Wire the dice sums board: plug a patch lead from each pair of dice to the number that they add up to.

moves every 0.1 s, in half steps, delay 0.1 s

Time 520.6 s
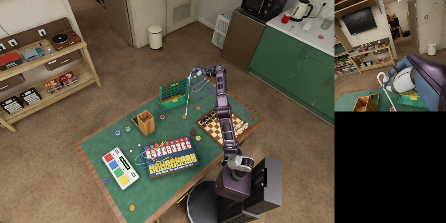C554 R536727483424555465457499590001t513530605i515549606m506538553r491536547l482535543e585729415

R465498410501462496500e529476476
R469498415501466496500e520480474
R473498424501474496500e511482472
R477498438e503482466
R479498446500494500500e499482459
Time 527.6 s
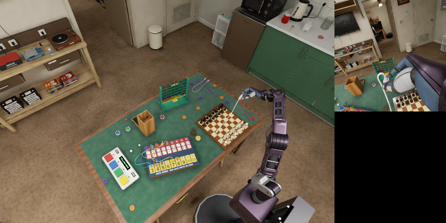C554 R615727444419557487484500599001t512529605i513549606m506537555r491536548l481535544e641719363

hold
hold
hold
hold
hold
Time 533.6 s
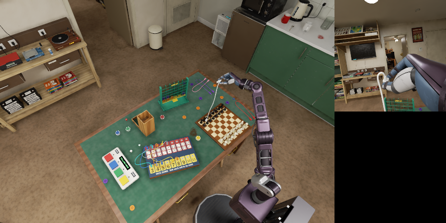C554 R577701452412546503480455587001t513529605i513549606m506537554r492536548l482535544e629726374

R486494485501492504500t501511497
R465488468505478509500e490506503
R442478445509464518500e481508505
R429470428515454525500e474510503
R431464419517450531500t500511496i502489496e472512505
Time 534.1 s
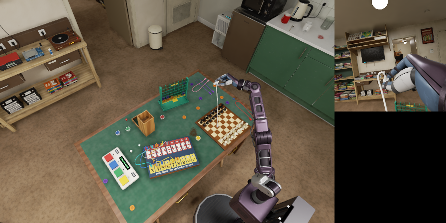C554 R569698445409540491470450581001t513529605i513549606m506537555r492536548l482535544e627727374

R447464425518454530500t500513496i502487496e474512505
R466472443515466525500t501514495i503486495m500500499r500500499l500500499e481510505
R482482465509480516500t502516494i503485494e491506505
Rt502514495i502486495m500501498e497502503
Rt501510497i500491497
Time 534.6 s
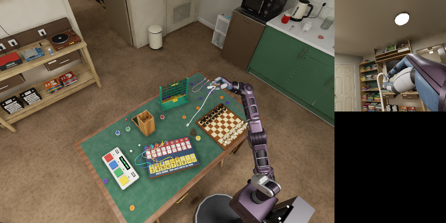C554 R560692431408524468460435565001t512530605i515549606m506537554r492536548l482535543e622729374

Rt502509497m499500500
Rm500499502r500500501l501500501
hold
hold
hold
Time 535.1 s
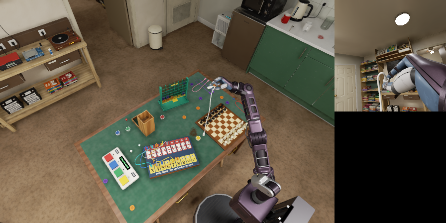C554 R560691431408524468460435565001t512529605i513549606m506537555r492536548l482535544e622729374

hold
hold
hold
hold
hold
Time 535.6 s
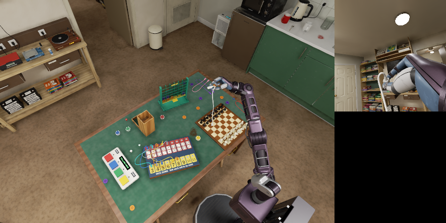C554 R560692431408524468460435565001t512529605i513549606m506537555r492536549l482535544e622729374

hold
hold
hold
hold
hold
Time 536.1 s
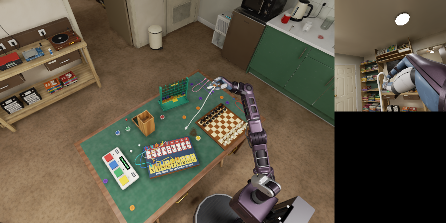C554 R560692431408524468460435565001t512529605i513549606m506537555r492536549l482535544e622729374

hold
hold
hold
hold
hold
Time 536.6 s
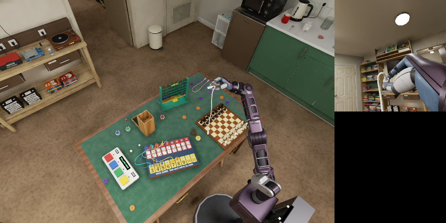C554 R560692431408524468460435565001t512529605i513549606m506537555r492536549l482535544e622729374

hold
hold
Rt501510498i502490497
hold
hold
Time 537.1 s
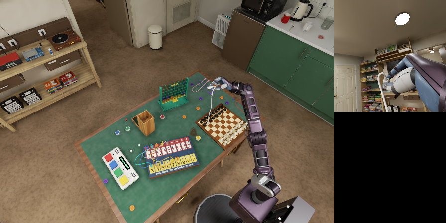C554 R560692431408524468460435565001t512529605i514549606m506537555r492536549l482535544e622729374

hold
hold
hold
R501496498
R502494499
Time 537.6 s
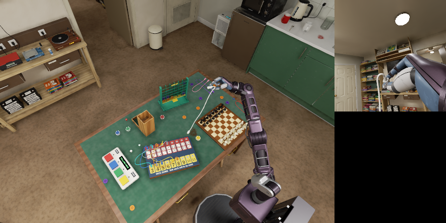C554 R560691431408524468460435565001t512529605i514549606m506537555r492536549l482535544e622729374

R504492501
R507490502e497508513
R509488504500502500500e498512515
R507486504e499514519
R510486506500502500500e506514523
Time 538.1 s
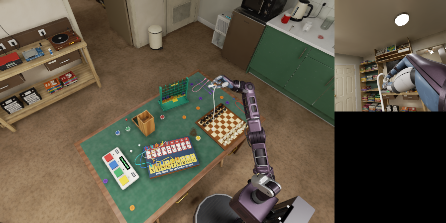C554 R561690432408524468460435565001t512529605i514549606m506537555r492536549l482535544e622730377

R512482507500502500500e511516526
R515482508500504500500e514518529
R517482510500506500500e520518530
R520484511500508500500e524516529
R525484514500512500500e524510520
